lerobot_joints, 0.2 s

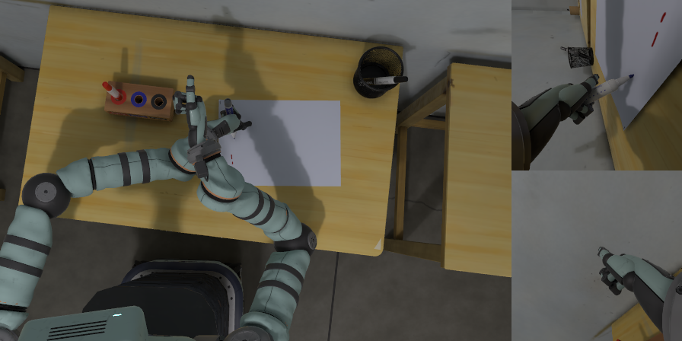R joints 54 27 -12 124 34 -66 145, 589 -63 363, 43 88 19, 90 -42 -11, 0, tips 46 84 65, 19 40 48, 4 38 45. L joints 96 13 -90 69 28 -46 46, 636 -166 44, 73 8 -68, -25 96 -16, 0, tips 54 -81 66, 19 -35 49, 4 -37 46. Torso joints 147. Base. Camera 362 -246 1398, 9 1 -100, 3 -100 0
{"right_j1.pos": 54.1, "right_j2.pos": 27.3, "right_j3.pos": -12.1, "right_j4.pos": 124.2, "right_j5.pos": 33.7, "right_j6.pos": -66.2, "right_j7.pos": 145.4, "right_grip.pos": 0, "right_thumb_x.pos": 45.7, "right_thumb_y.pos": 83.9, "right_thumb_z.pos": 65.4, "right_index_x.pos": 19.2, "right_index_y.pos": 39.8, "right_index_z.pos": 48.0, "right_middle_x.pos": 3.8, "right_middle_y.pos": 38.4, "right_middle_z.pos": 45.3, "left_j1.pos": 96.4, "left_j2.pos": 12.8, "left_j3.pos": -90.4, "left_j4.pos": 69.0, "left_j5.pos": 27.5, "left_j6.pos": -45.7, "left_j7.pos": 46.3, "left_grip.pos": 0, "left_thumb_x.pos": 53.6, "left_thumb_y.pos": -80.7, "left_thumb_z.pos": 66.5, "left_index_x.pos": 18.6, "left_index_y.pos": -35.0, "left_index_z.pos": 49.4, "left_middle_x.pos": 3.8, "left_middle_y.pos": -37.3, "left_middle_z.pos": 46.1, "t1.pos": 147.0, "forward.pos": 0.0, "left.pos": 0.0, "turn_left.pos": 0.0}

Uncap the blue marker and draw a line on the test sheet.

{"right_j1.pos": 54.1, "right_j2.pos": 27.3, "right_j3.pos": -12.1, "right_j4.pos": 124.2, "right_j5.pos": 33.7, "right_j6.pos": -66.2, "right_j7.pos": 145.4, "right_grip.pos": 0, "right_thumb_x.pos": 46.2, "right_thumb_y.pos": 84.1, "right_thumb_z.pos": 65.3, "right_index_x.pos": 19.4, "right_index_y.pos": 43.3, "right_index_z.pos": 45.8, "right_middle_x.pos": 3.9, "right_middle_y.pos": 42.8, "right_middle_z.pos": 43.1, "left_j1.pos": 96.3, "left_j2.pos": 12.7, "left_j3.pos": -90.6, "left_j4.pos": 68.1, "left_j5.pos": 27.2, "left_j6.pos": -44.8, "left_j7.pos": 46.0, "left_grip.pos": 0, "left_thumb_x.pos": 53.5, "left_thumb_y.pos": -80.6, "left_thumb_z.pos": 66.7, "left_index_x.pos": 19.7, "left_index_y.pos": -38.8, "left_index_z.pos": 47.0, "left_middle_x.pos": 3.9, "left_middle_y.pos": -40.3, "left_middle_z.pos": 43.2, "t1.pos": 147.0, "forward.pos": 0.0, "left.pos": 0.0, "turn_left.pos": 0.0}
